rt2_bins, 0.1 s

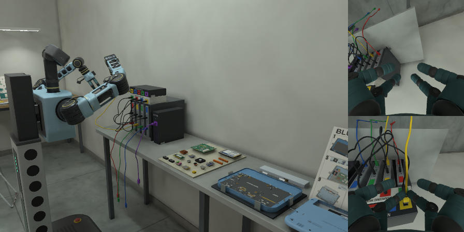R 489 91 1057, 34 16 -93, -3 99 16, 36, tips 19 -26 111, 19 26 111, -19 9 129, -19 -8 127. L 434 336 1056, 49 -18 -85, 34 94 0, 37, tips 19 27 111, 19 -26 111, -19 -19 131, -19 18 131. Base. Camera -317 -1495 1324, 60 77 -24, 79 -62 -1

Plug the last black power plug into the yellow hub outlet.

0 130 128 128 127 130 127 172 128 128 128 128 128 128 128 128 128 128 128 128 128 128 128 128 128 128 170 128 128 128 128 128 128 128 128 128 128 128 128 128 128 128
